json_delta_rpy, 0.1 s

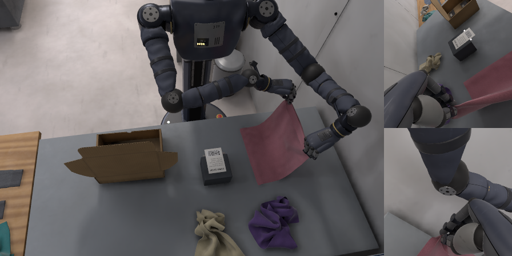R 352 317 239, 18 49 -85, 9 86 51, 0, tips 13 41 124, 21 50 126, 2 48 125, -12 47 122, -28 49 109. L 602 321 241, 7 7 -100, -14 99 6, 0, tips 16 -39 125, 21 -51 126, 3 -46 125, -13 -47 122, -28 -49 109. Base. Camera 987 -211 1196, -49 9 -87, 14 99 3

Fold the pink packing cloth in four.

{"right": {"position": {"x": -0.4, "y": 7.7, "z": -8.0}, "rotation": {"roll": 0.8, "pitch": 0.4, "yaw": 0.2}}, "left": {"position": {"x": -0.2, "y": 7.4, "z": -7.3}, "rotation": {"roll": 0.6, "pitch": 0.7, "yaw": 0.0}}}
